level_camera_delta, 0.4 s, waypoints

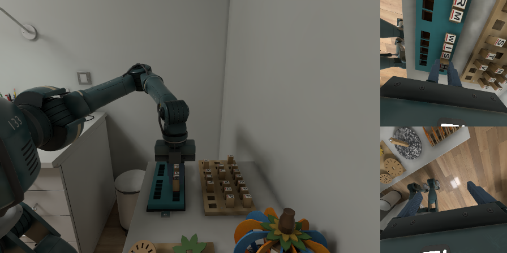R -208 142 -50, 0 100 0, -22 0 -97, 110. L -37 382 544, 1 100 -2, 100 -1 3, 19. Base. Camera 432, 0 36 93, 100 -1 0

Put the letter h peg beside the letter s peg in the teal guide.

R500500500 L500510500501501501491 B500500500
